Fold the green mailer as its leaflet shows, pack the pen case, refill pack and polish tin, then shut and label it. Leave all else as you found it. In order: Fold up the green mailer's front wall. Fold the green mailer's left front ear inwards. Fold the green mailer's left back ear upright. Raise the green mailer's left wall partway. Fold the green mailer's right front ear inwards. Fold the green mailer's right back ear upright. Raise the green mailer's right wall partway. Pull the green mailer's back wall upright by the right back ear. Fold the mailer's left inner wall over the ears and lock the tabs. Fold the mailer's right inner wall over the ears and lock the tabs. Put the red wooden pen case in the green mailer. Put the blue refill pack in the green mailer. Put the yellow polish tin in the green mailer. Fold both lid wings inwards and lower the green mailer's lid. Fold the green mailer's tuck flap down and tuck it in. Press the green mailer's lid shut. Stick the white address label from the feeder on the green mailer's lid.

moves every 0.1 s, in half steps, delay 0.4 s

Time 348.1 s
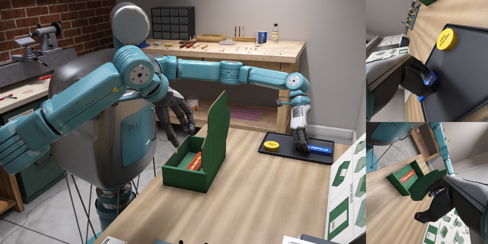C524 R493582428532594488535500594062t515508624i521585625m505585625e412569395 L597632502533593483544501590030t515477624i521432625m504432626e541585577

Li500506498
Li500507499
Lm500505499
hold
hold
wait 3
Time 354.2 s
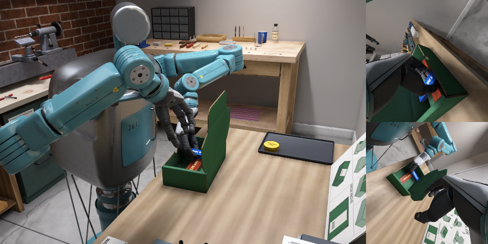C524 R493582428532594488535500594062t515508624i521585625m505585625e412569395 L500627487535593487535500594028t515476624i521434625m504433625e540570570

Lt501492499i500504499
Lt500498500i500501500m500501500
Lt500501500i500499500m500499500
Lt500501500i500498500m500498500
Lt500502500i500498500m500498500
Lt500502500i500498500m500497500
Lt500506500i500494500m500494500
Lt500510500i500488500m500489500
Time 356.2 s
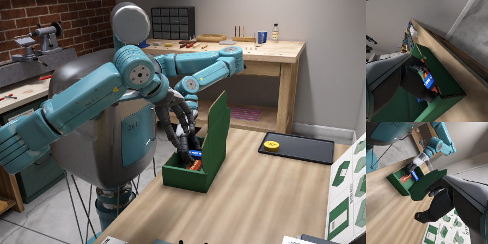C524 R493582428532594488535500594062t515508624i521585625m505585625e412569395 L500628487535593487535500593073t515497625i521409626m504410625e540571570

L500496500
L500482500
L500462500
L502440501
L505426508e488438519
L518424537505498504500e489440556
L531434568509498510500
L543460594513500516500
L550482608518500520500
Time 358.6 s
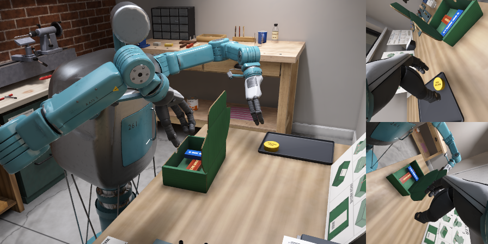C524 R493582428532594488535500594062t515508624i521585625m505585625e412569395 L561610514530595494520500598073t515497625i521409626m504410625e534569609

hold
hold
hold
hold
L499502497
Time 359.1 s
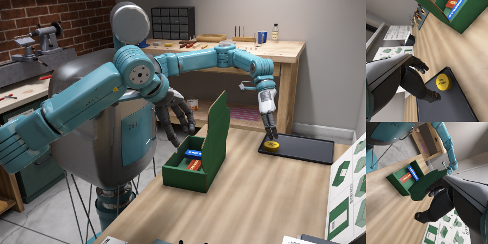C524 R493582428532594488535500594062t515508624i521585625m505585625e412569395 L569618507530595494519500598073t515497625i521409626m504410625e538573600

hold
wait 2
L500504500500482506500t500496500i500504500m500504500
L503510499499464514500
L503514499497458518500
L503516499499456519500t500498500e501494496
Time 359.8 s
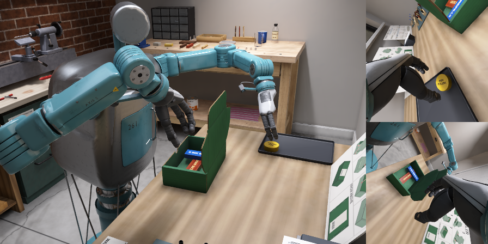C524 R493582428532594488535500594062t515508624i521585625m505585625e412569395 L568619506530595494519500598073t515497625i521409626m504410625e538573600

L503516499500456517500t501494500i500504500m500502500e502492494
L503518499498460516500t501500500i500500499m500501500e502492490
L501530498499468514500t500496500i500503500m500502500e502506494
L500540500498478510500t500502500i500498500m500499500e502514494
L502540501500488504500i500499500
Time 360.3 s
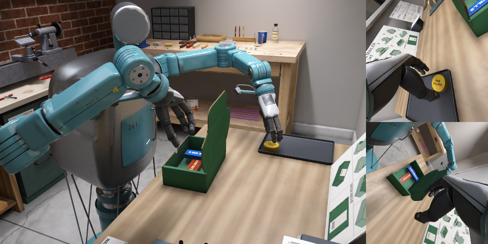C524 R493582428532594488535500594062t515508624i521585625m505585625e412569395 L569622507517598501485501599065t515493625i521413626m504414625e538572599

L500526500
L497516501
hold
hold
L500500500
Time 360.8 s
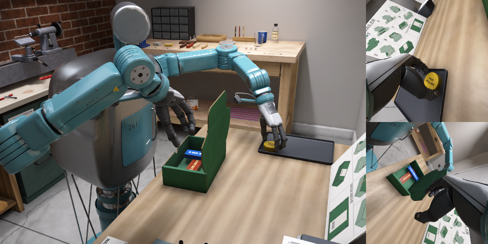C524 R493582428532594488535500594062t515508624i521585625m505585625e412569395 L569630506508600503463500593063t515492625i521414625m504414625e539574597

Lt500498499i500503500m500503500
Lt500496500i500506500m500505500
Lt500495500m500505500
Lt500495500i500505500m500505500
Lt500496500i500505500m500505500
Lt500496500i500505500m500505500
Lt500496500i500505500m500505500
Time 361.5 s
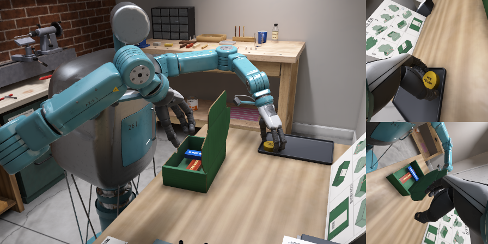C524 R493582428532594488535500594062t515508624i521585625m505585625e412569395 L569632507508600503464500593057t515490624i521418625m504417625e539575597

Lt500501500i500499500m500505500
Lt500499500i500501500m500501500
Lt500495500i500503500
Lt500489499i500506499m500501499
Lt501488498i500506499m500503499
hold
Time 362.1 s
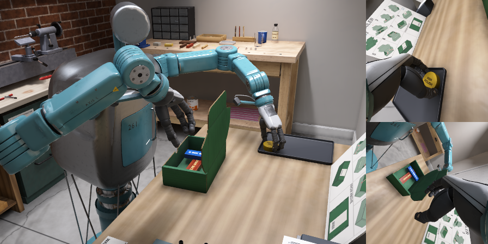C524 R493582428532594488535500594062t515508624i521585625m505585625e412569395 L569632506508600503464500593048t515487625i521423625m504425626e539575597

Lt501489499i500508499m500505499
hold
hold
Li499507499
hold
hold
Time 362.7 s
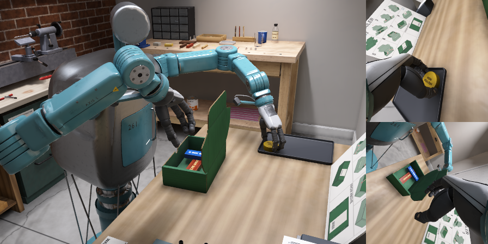C524 R493582428532594488535500594062t515508624i521585625m505585625e412569395 L569632506508600503464500593046t515485624i522424625m504424625e539575597

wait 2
L500492500
L500480500
L500468500
L497460501
L497450503
L496446505
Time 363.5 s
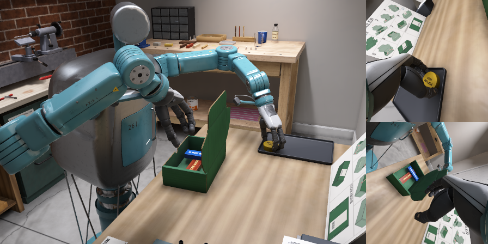C524 R493582428532594488535500594062t515508624i521585625m505585625e412569395 L569631507508600503464500593046t515485625i521424625m504425625e539574597

L496464505
hold
hold
hold
L483482506
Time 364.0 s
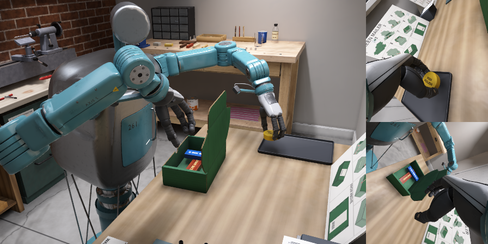C524 R493582428532594488535500594062t515508624i521585625m505585625e412569395 L568620507508600503464500593046t515485625i521424625m504425625e538570598

L463462518
L448456540500504500500e481480548
L438462560500508500500e472486566
L428474569499514502500e463494578
L420480568499518502500
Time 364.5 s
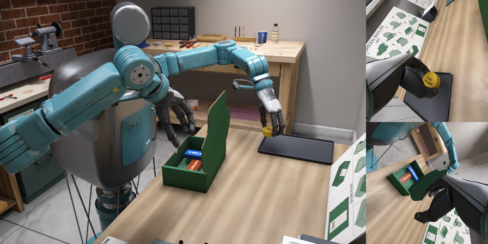C524 R493582428532594488535500594062t515508624i521585625m505585625e412569395 L566617508508600503464500593046t515485625i521424625m504425625e538569599

L407488552502524501500
L399492534502528501500
L394494519502530505500
L395494506505532508500
L404498476505532508500e519480469
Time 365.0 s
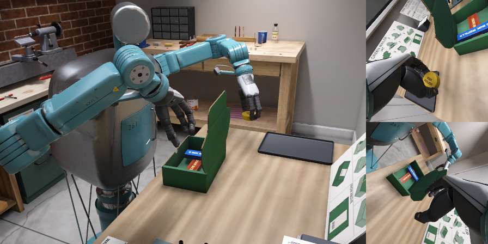C524 R493582428532594488535500594062t515508624i521585625m505585625e412569395 L549608523509600502473501596046t515485625i521424625m504425625e530566617

L419500443503530508500e536470435
L438502418500524500500
L451504406494516493500
L458504400493514495500
L461504397496516499500
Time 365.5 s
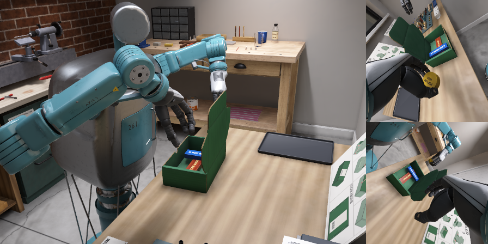C524 R493582428532594488535500594062t515508624i521585625m505585625e412569395 L522606526506600502500498600046t515485625i521424625m504425625e527565620

L463504397498518499500e518488382
L463504397498518499500e506488384
L463504397498518499500e499494388
L464508400497518501500e492504394
L472530418497514501500
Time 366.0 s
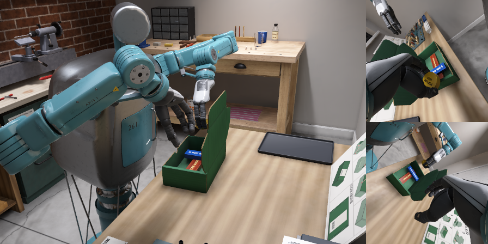C524 R493582428532594488535500594062t515508624i521585625m505585625e413569395 L508607501508600499517499598046t515485625i521424625m504425625e538559591

L483550440498510499500
L493538467
hold
hold
hold
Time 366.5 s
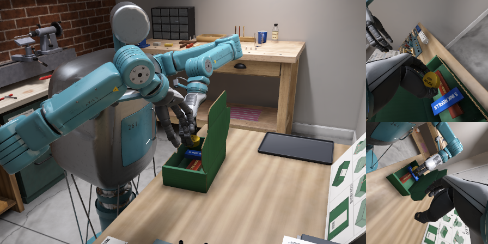C524 R493582428532594488535500594062t515508624i521585625m505585625e412569395 L498610475508600498533500594046t515485625i521424625m504425625e537559562

L505524498
L508544495
L507546494
L503538497t500488498
L501530498
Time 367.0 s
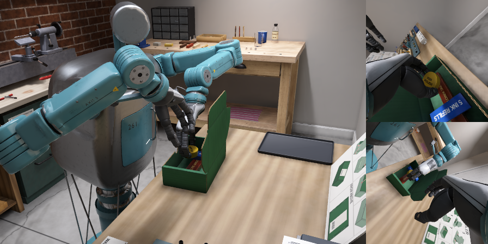C524 R493582428532594488535500594062t515508624i521585625m505585625e412569395 L497615471508600497535500594046t515485625i521424625m504425625e537562558

L500520500
L500510500500502500500
hold
hold
hold
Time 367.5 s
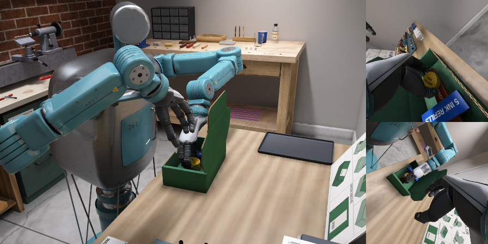C524 R493582428532594488535500594062t515508624i521585625m505585625e412569395 L498626470508600497535500594045t515485624i521424625m504425625e537569557

L500500500t500494500i500504500m500502500
Lt500500501i500501500m500501500
Lt500501500i500499500m500499500
Lt500501500i500498500m500498500
Lt500502500i500497500m500497500
Lt500502500i500497500m500497500
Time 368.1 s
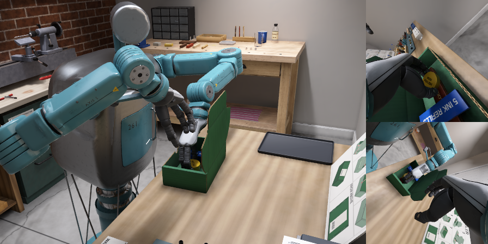C524 R493582428532594488535500594062t515508624i521585625m505585625e412569395 L498627470508600497536500593046t515485624i521424625m504425625e537569557

Lt500506500i500493500m500492500
Lt500504500
hold
Li500498500
hold
hold
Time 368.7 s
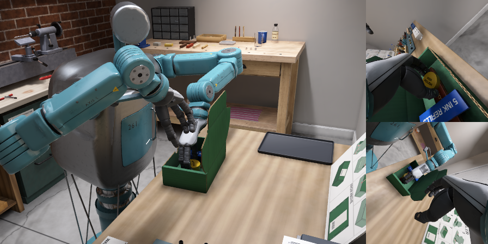C524 R493582428532594488535500594062t515508624i521585625m505585625e412569395 L498627470508600497536500593055t515489625i521419625m504420626e537569557

L501502503
hold
L502490501
L500472500e497476501
R504500501503494499500 L500450500
R509500505509484499500 L499430502
R512502507511478500500 L506416513497504501500
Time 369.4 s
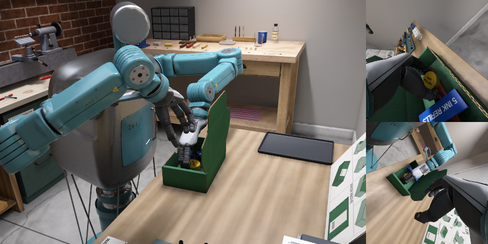C524 R493582428532594488535500594062t515508624i521585625m505585625e412569395 L499627470508600497536500593062t515492625i521415625m504415626e538570557

R513504510511476498500 L515408534492510499500
R513504510513476499500 L524416559486516499500
R513504510513476499500 L533432581484524498500
R516504508511476498500 L539444593481528499500e509524620
R516502508511474498500 L542448596479530498500e500530622
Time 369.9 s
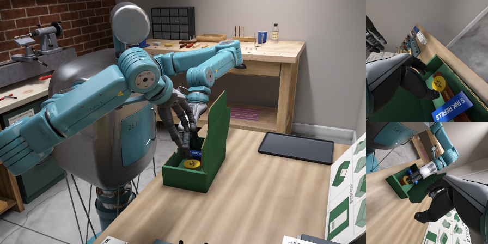C524 R495582429533594496526495596062t515508624i521585625m505585625e415570395 L499612471508600496537501593063t515492625i521415625m504415626e537562560

R513502510513474499500 L548452592477530498500e491538610
R513504510513476499500 L559456585477532498500
R516506508511476500500 L579464567477532498500
R516504508511476500500 L597472542477532498500
R512502507509482499500 L584484522484524498500
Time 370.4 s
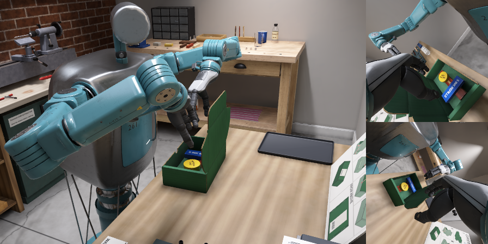C524 R499583432533593515502483599062t515508624i521585625m505585625e423572395 L508593491507597478556515582063t515492625i521415625m504415626e539564588

R506502502504492500500 L542494508492512499500
L511500500
R498498499500500500500
R500500500
hold
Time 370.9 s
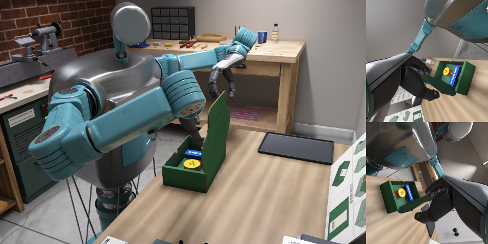C524 R503584435529590532482473594062t515508624i521585625m505585625e433574397 L528584506500590457576528559063t515492625i521415625m504415626e537575602

hold
R502500501 L500500500
R503500503 L504500501 B499498500
R505500504 L505500504 B499497500
R503500503 L502500505 B499497500
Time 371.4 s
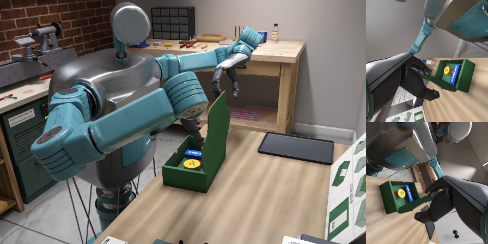C524 R502584435529590533481472594062t515508624i521585625m505585625e433575397 L529584506500590456577528557063t515492625i521415625m504415626e538576601

R506500507 L506500507 B499496500
R507500509 L509500510 B499495500
R507500509 L509500510 B498494500
R509500510 L509500510 B498493500
R510500513 L510500513e496494509 B498492500
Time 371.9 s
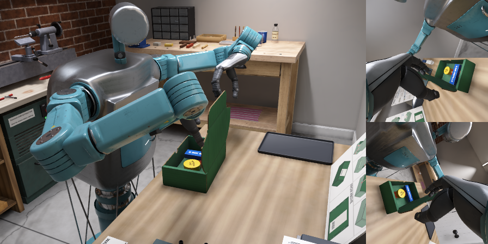C524 R503584435529590533481472594062t515508624i521585625m505585625e433574396 L529584506500590456577528557063t515492625i521415625m504415626e537576601

R512500513 L512502513 B498492500
R514500514 L514500514 B497491500
R515500517 L515500517 B497490500
R515500517e513492505 L515500517 B497489500
R517500517 L517500517 B497489500
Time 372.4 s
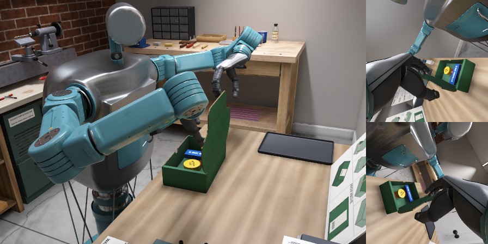C524 R503584435529590533481472594062t515508624i521585625m505585625e433574394 L529584506500590456577528557063t515492625i521415625m504415626e534576600

R516500519 L516500519 B496488500
R517500522 L518500520 B496487500
R518500520 L518500520 B496487500
R520500521 L520500521 B496487500
R521500523 L521500523 B496486501
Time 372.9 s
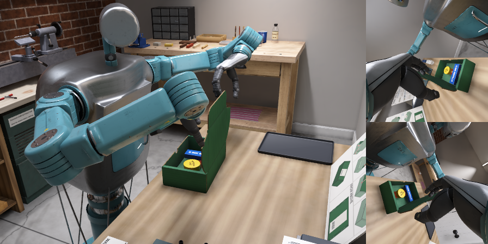C524 R503584435529590533481472594062t515508624i521585625m505585625e433573391 L529584506500590456577528557063t515492625i521415625m504415626e529576598

R520500525 L521500523 B496485501
R521500523 L521500523 B496485500
R521500523 L523500524 B496485500
R521500523 L522500526 B496484500
R522500526e519492512 L522500526e494492510 B495484500
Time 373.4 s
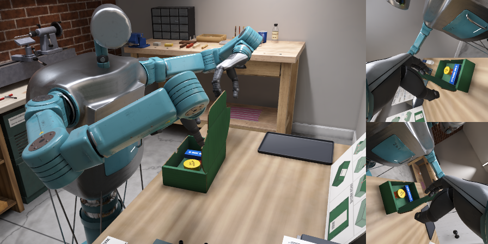C524 R503584436529590533481472594062t515508624i521585625m505585625e433573388 L529584506500590456577529557063t515492625i521415625m504415626e522577595

R522500526 L521500523 B495484500
R522498526 L522500526 B495484500
R522500526 L524500527 B496484500
R523500524 L525500525 B496484500
R524500527 L523500524 B495484500
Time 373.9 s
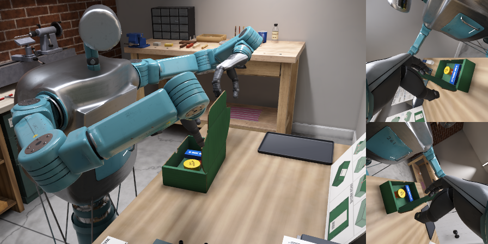C524 R503584435529590533481472594062t515508624i521585625m505585625e433572384 L529584506500590456577529557063t515492625i521415625m504415626e515577591

R522500526 L522500526 B495484500
R520500525 L522500526 B496484500
R523500524 L523500524 B496485500
R523500524 L521500523 B495485500
R520500525e517490517 L520500525 B495485500
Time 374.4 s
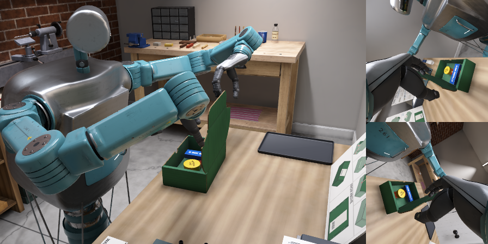C524 R503584435529590533481472594062t515508624i521585625m505585625e434572382 L529584506499590456577529557063t515492625i521415625m504415626e508577585

R518500524 L519500522501500498500 B496485501
R522500521 L520500521 B496486501
R522500521 L522502521 B496487500
R517498522 L520500521 B496487500
R516500519 L518500520 B497487500
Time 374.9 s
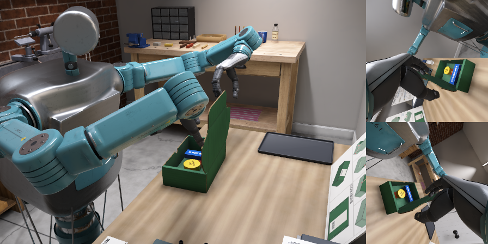C524 R502584435529590533481472594062t515508624i521585625m505585625e433570380 L529584506500590456577529557063t515492625i521415625m504415626e502576579

R516500519 L516500519 B497488500
R518500520 L517500517 B497489500
R516500519 L516500519 B497489500
R513500516 L513500516 B497490500
R513500511 L512500513 B497491500
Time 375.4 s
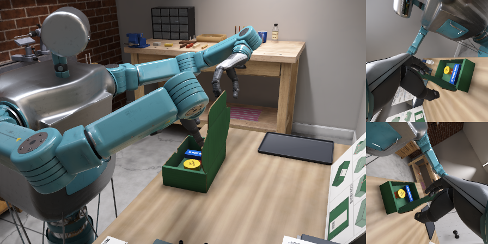C524 R502584435529590533480472594062t515508624i521585625m505585625e433569379 L529584506500590456577528558063t515492625i521415625m504415626e497576572

R512500513 L512500513 B497492500
R512500513 L512500513 B498492500
R511500511 L509500510 B498493500
R507500509 L510500508 B498494500
R505500508 L507500509 B499495500
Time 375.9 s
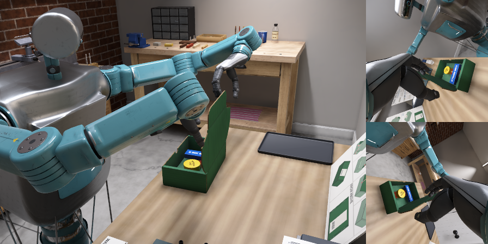C524 R503584435529590533480472594062t515508624i521585625m505585625e433569379 L529584506500590456577528557063t515492625i521415625m504415626e494575566

R505500508 L506500507 B499496500
R507500505 L505502504 B499497500
R503500503 L503500503 B499498500
R501500503 L501500503
hold
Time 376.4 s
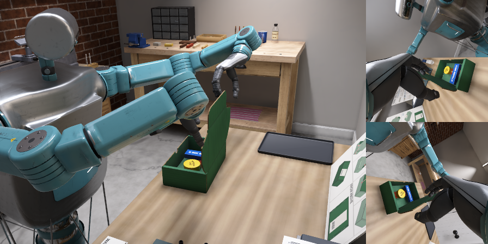C524 R502584435529590533480472594062t515508624i521585625m505585625e433569380 L529584506500590456577528558063t515492625i521415625m504415626e492574562

hold
hold
R501504503 L500504496
R511520521 L492520476
R521538540 L488538454
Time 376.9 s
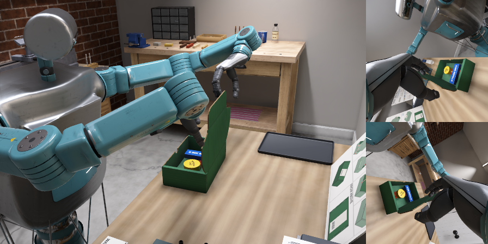C524 R503584435529590533480472594062t515508624i521585625m505585625e433568380 L529584506500590456577528558063t515492625i521415625m504415626e491574561

R522544538 L491542458
R516538525500502500500 L496536473500498500500
R509524514501514498500 L496524481498486499500
R506514511501524496500 L497514486496476499500
R502506505501520496500 L498506495496482499500
hold
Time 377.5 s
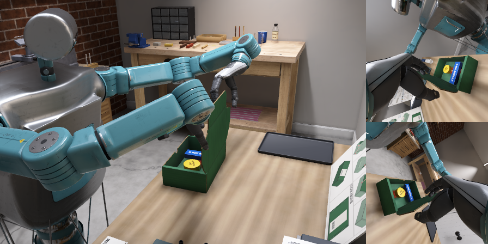C524 R506590442528590533480472594062t515508624i521585625m505585625e436572384 L527590499500590457577528558063t515492625i521415625m504415626e491578561

hold
hold
hold
R500500500
hold
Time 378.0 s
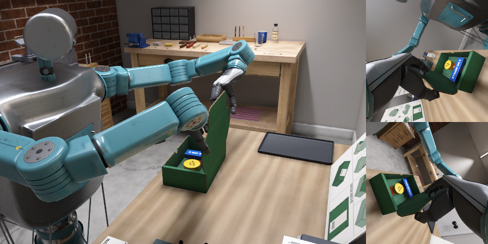C524 R508594444534589529492472596062t515508624i521585625m505585625e434575380 L527594495506589455570528566063t515492625i521415625m504415626e489581566

L502500501
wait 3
R495500502499508502500t500506500i500495500m500495500e492490488 L495500502502490501500t501496500i500505500m500505500
R490500505499518502500 L490500505504480501500
R485500505499526502500t500506500i500495500m500495500 L485500505502474501500i500505500m500505500
R486502508499530502500t500505500i500495500m500495500 L484500502501470503500t500497500i500505500m500506500
R489502511499536502500i500495500 L485502501499464502500t500497500i500505500
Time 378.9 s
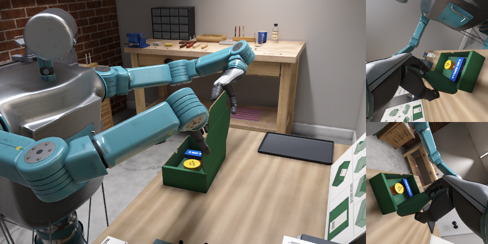C524 R508594444534589529493472596062t515508624i521585625m505585625e434575380 L527594496506589455569528567062t515492625i521415625m504415626e489581566

R490502513500540500500t501504500i500495500m499495500 L484502498500460500500t501496500i500505500m500506500
R490500515500540500500t502505500i500495500m499495500e479444488 L484502496500460500500i500505500m500506500
R492502514502536501500i500495500m499495500e482434497 L486500492500464500500t502496500i500505500m500506500
R494502515502530501500t502499500i500495500m500495500e491446507 L486500492499470502500t502501500i500505500m500506500
R496502516501524503500i500495500m500495500e497456514 L487502490499476502500i500505500m500506499
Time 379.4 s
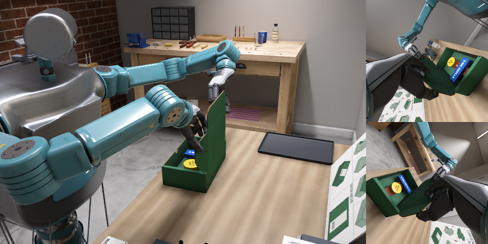C524 R505595446539590518520473594049t513514624i521577625m505579625e428570373 L524595496517590460547528584052t513489625i521423625m504421626e482581577

R496502516503516503500i500495500m500495500 L487502490501484503500i500505500m500506499
R496502516502508505500i500495500m500495500 L488502491500494504500i500505500m499506500
R499502514502500505500i500495500m500495500 L491502490500502504500i500506500
R501500515503492503500i500495500m500495500 L491500490500508504500i500506500m500505500
R500500511503488503500i500495500m500495500 L493500491500512504500i500506500m500505500
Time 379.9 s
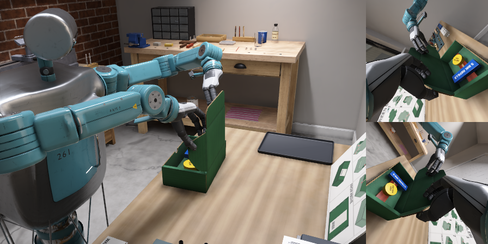C524 R503595449543590507545473585043t513512624i521569625m504571625e424556373 L520595495527590467522527594045t513490624i521431626m505430625e474579585

R502500507503486503500i500494500m500495500 L494500493500514504500i500506500m500505500e510496491
R500502506502488505500i500494500m500495500 L495502496500512504500t501497500i500506500m500505500
R500502506502492505500i500494500m500495500 L497502497500508504500i500506500m500505500
R500500504503496503500i500494500m500495500 L499502497500506504500i500506500m500505500
R502500501503498503500i500494500m500495500 L501500498502504505500i500506500m500505500
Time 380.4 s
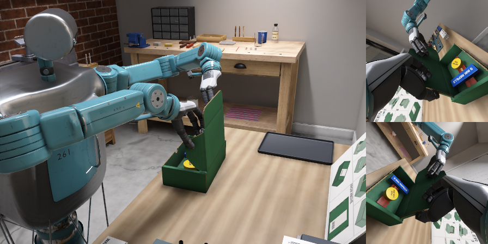C524 R502595452539592510543473586038t514510624i521561626m504563625e425557374 L518595493522592467525528593039t514493624i521440626m504438625e475579584

R501502498502498505500m500495500 Lm500506500
R500502500502498505500i500497499m500495500 L501502498500502504500t501492500i500503499m500501499
R502500501503498503500t501506500i500497499m499500500 L502502501500502504500t502484499i499507497m500502498
R502500501503498503500t502513500i499494498m500499499 L502500501500502504500t502477498i499510495m500503497
R500500500t502521498i499490496m500497498 Lt502477497i499510495m500504498
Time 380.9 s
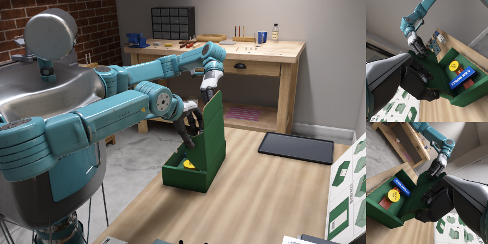C524 R502595453535593513539473588029t514510624i521553626m504556625e427560375 L517595492517593467529527592032t514494624i521448626m504445626e477579582

Rt502524497i499488495m501495497 Lt501478496i499508496m501507498
Ri499492496 Lt501484497i499506498m501507499
Rt502516496i499493497m500494498 Lt501487497i499506498
Rm500494500 Lt501487497m500505500
Rm500495500 Lt501484496
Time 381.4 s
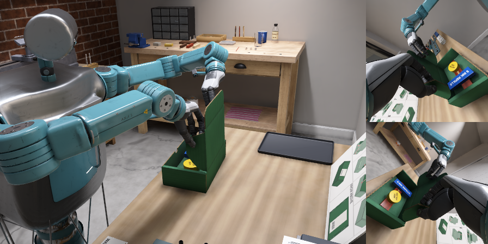C524 R502595453532594515539473588011t515521624i520543623m504551624e428562375 L517596493513594468529528592006t516476623i520460621m504450623e478579581

Rt501515497i500492496m500495500 Lt501483496m500503500
Rt501516496m500496499 Lt502482496
R501500503500504500500t502517496 L499500497500498500500i498506497m500502499
R503500508501514496500 L497500492497490497500
R504498512500526494500e490450509 L494500489495480496500i498507496
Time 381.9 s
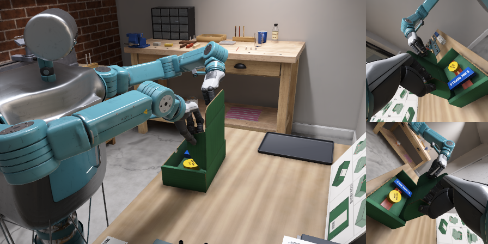C524 R502595453532594515539473588000t515527623i519541622m505544623e428562375 L517595493513594468528528592000t515474623i521461622m505458623e478579581

R504498512502534494500e490432520 L494500487494470498500
R502500511502530494500e489438522 L494500489494468498500
R496502511502516490500e493466512 L490502494494482493500
R486504509501498486500e491492495 L484504502492502488500
R473508504496482481500e486506480 L478508513489518483500i499510495
